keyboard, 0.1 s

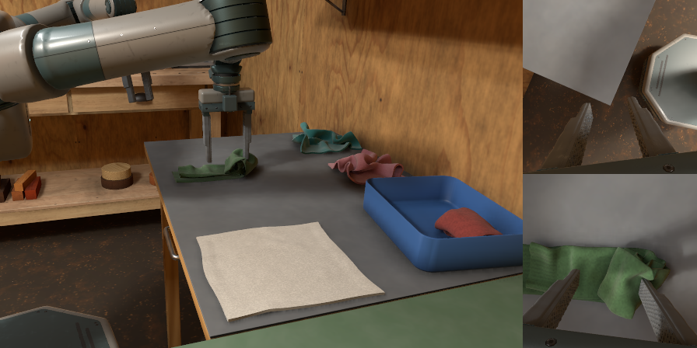R -74 357 1071, 2 100 1, 96 -2 28, 84. L -346 264 1309, 20 97 -16, -64 0 -77, 50. Base. Camera 1203, 1 35 94, 100 -3 0

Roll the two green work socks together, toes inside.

R> a4 r3 s1 k1 j2 z5
